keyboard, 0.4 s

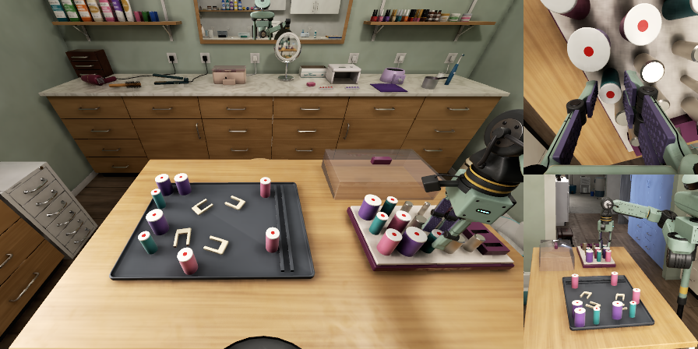R 390 386 269, 0 100 0, 39 0 92, 32. Base. Camera 473, 0 63 78, 100 0 0

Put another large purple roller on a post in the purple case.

> r13
